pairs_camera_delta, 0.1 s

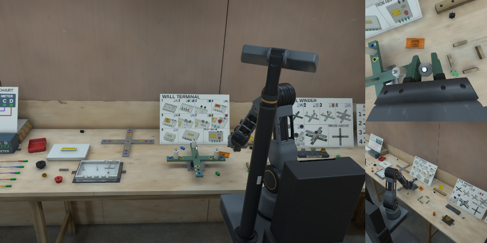R 275 120 1645, 4 25 97, 100 8 -6, 25. Base. Camera 978, 4 -89 -45

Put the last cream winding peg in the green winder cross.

position x=-45 y=+14 z=-31 rotation rx=-0.1 ry=-3.7 rz=-1.7 grip=-10
